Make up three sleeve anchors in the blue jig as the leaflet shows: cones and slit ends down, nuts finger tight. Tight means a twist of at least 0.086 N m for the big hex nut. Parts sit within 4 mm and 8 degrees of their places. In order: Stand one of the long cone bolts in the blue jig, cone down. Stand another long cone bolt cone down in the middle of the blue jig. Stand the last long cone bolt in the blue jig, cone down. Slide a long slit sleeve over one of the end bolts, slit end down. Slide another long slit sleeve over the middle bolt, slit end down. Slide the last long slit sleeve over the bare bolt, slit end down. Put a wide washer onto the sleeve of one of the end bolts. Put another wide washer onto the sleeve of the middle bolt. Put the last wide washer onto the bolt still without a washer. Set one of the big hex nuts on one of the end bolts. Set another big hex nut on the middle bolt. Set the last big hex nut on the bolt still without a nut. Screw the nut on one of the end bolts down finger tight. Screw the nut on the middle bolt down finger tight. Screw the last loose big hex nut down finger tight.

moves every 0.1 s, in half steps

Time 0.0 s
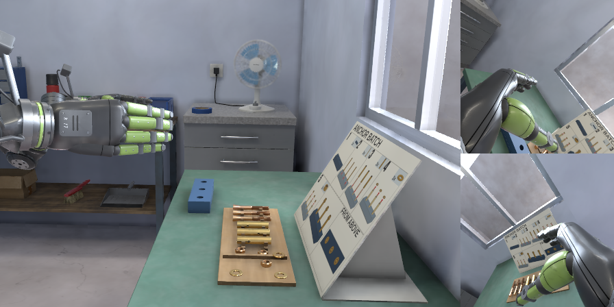C513 R466530422530522593595489472096t515488623i521606624m504606625r487607622l472604602e374577383 L440543559594509469468505405096t515512623i521394624m504394625r487393622l472396602e344585594

R498498502 L498498502
R498492502 L498494502
R498480502e500482500 L500480502e500482500
R500464502e500464500 L500464502e500464498
R500450502e502454500 L498450502e502454500
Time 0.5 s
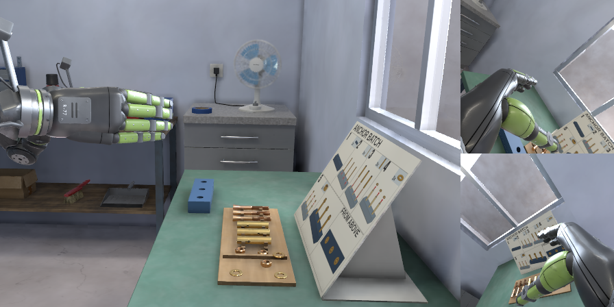C513 R466524422530522593595489472096t515488623i521606624m504606625r487607622l472604602e374573383 L440537559594509469468505405096t515512623i521394624m504394625r487393622l472396602e344581594

R500444502e506452496 L498446502e508454500
R498448502e504454498 L498450502e506456500
R498456502e500458500 L500458502e500460500
R498460502e498460502 L498462502e498460498
R498468502e494464504 L498468502e492462498
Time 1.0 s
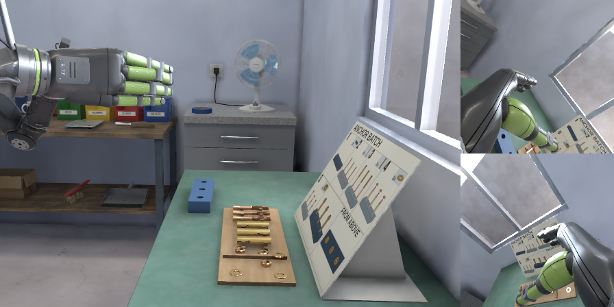C513 R466512422530522593595489472096t515488623i521606624m504606625r487607622l472604602e375561382 L440525559594509469468505405096t515512623i521394624m504394625r487393622l472396602e345569594

R498482502e494478504 L498482500e492474500
hold
L498500502
hold
hold
hold
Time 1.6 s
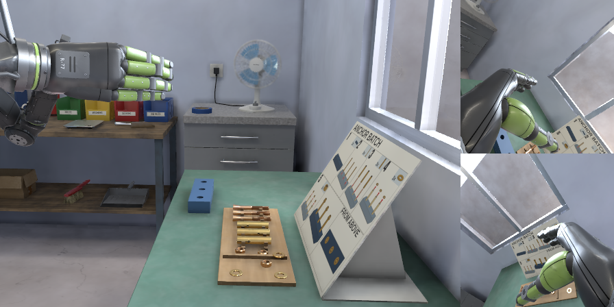C513 R466511422530522593595489472096t515488623i521606624m504606625r487607622l472604602e374558383 L440524559594510469468505405096t515512623i521394624m504394625r487393622l472396602e343566594

B504503499
B511508496
B521514491
B530521488
B538527485
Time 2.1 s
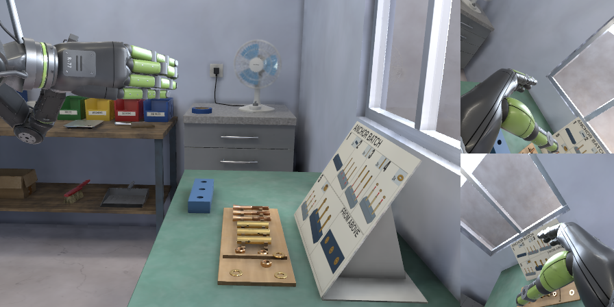C513 R469511427532522592595489470096t515488623i521606624m504606625r487607622l472604602e377558390 L446523564594509466466506406096t515512623i521394624m504394625r487393622l472396602e351566602

B545531483
B550534480
B553536479
B554536479
B555536479
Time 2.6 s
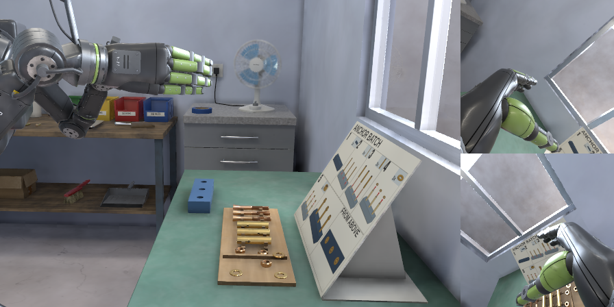C513 R482511446539522590592489463096t515488623i521606624m504606625r487607622l472604602e387558415 L469524584591509460459505409096t515512623i521394624m504394625r487393622l472396602e376566628

B553535479
B549533480
B543530483
B536526486
B528520489
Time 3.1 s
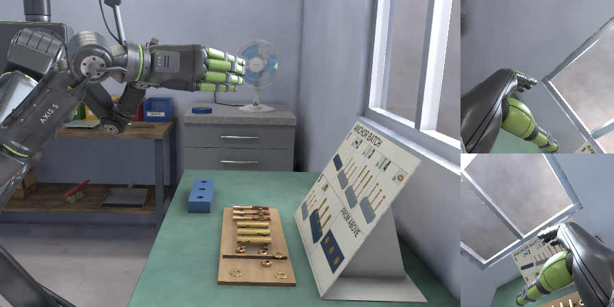C513 R495511462545523587590489457096t515488623i521606624m504606625r487607622l472604602e397558437 L492524601588510453453505412096t515512623i521394624m504394625r487393622l472396602e402566650

B520513492
B510507496
hold
hold
hold
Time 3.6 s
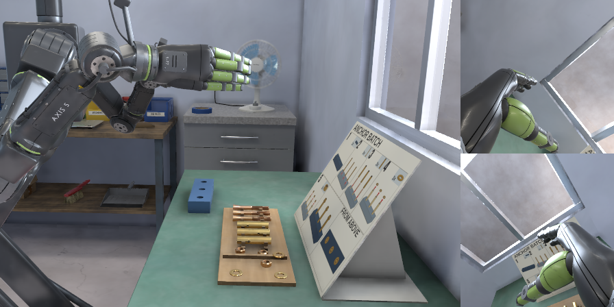C513 R497511464546522586589489455096t515488623i521606624m504606625r487607622l472604602e400558442 L496524603587509452452505413096t515512623i521394624m504394625r487393622l472396602e408566655

hold
hold
hold
hold
hold
